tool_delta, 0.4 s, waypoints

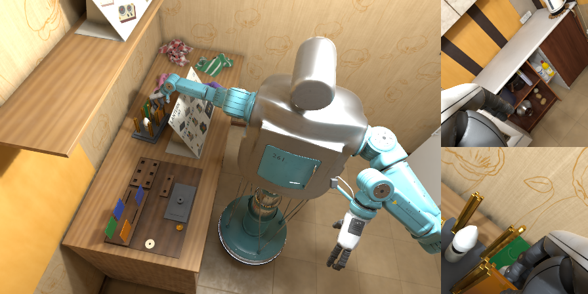R -264 1142 1053, 7 100 -2, -95 7 31, 0, tips 15 39 124, 24 53 125, 6 53 125. L 383 798 233, 0 100 0, 33 0 94, 96, tips 15 12 123, 21 -106 124, 4 -106 125. Base. Camera 1271, 5 82 58, 100 -7 0

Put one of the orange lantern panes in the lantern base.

R500500504500500500502t500499500i500502500m500502500 L500501500 B500500500
